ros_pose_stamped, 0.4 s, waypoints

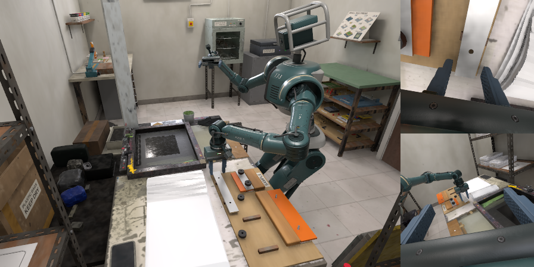R 467 -229 375, 7 100 -7, 100 -7 -5, 110. L 407 376 46, 0 0 -100, 96 29 0, 46. Base. Camera 406 1254 701, 7 -88 -47, -100 -7 -2
right_pose: {position: {x: 0.4668, y: -0.2288, z: 0.3748}, orientation: {x: -0.547, y: -0.485, z: -0.488, w: 0.477}}
right_gripper: {position: 0.1100}
left_pose: {position: {x: 0.4075, y: 0.3760, z: 0.0457}, orientation: {x: -0.596, y: -0.803, z: -0.001, w: 0.001}}
left_gripper: {position: 0.0458}
base: {forward: 0.0000, left: 0.0000, turn_left: 0.000}

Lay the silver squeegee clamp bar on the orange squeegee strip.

right_pose: {position: {x: 0.4667, y: -0.2289, z: 0.3749}, orientation: {x: -0.547, y: -0.485, z: -0.488, w: 0.477}}
left_pose: {position: {x: 0.4074, y: 0.3762, z: 0.0292}, orientation: {x: -0.596, y: -0.803, z: -0.001, w: 0.000}}
base: {forward: -0.0002, left: -0.0001, turn_left: 0.000}
